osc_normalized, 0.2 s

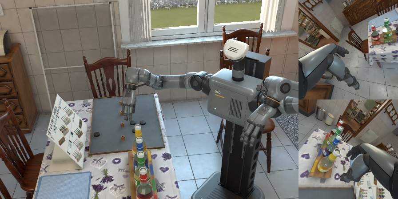R 512 -372 299, 7 1 -100, 89 45 7, 65, tips 16 6 124, 27 88 125, 6 87 125, -13 40 65. L 461 299 458, 1 -1 -100, -99 17 -1, 96, tips 17 13 122, 29 -106 123, 6 -107 125, -18 -107 121. Base. Camera 1533 725 1321, -62 -58 -53, -66 75 -4

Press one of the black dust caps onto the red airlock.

[-0.143, -0.282, -0.122, 0.002, 0.016, -0.059, -0.54, 0.000, 0.000, 0.000, 0.000, 0.000, 0.000, 0.000, 0.000, 0.000, 0.000, 0.000, 0.000, 0.000, 0.000, 0.000, 0.000, 0.000, 0.000, -1.00, 0.000, 0.000, 0.000, 0.000, 0.000, 0.000, 0.000, 0.000, 0.000, 0.000, 0.000, 0.000, 0.000, 0.000, 0.000]
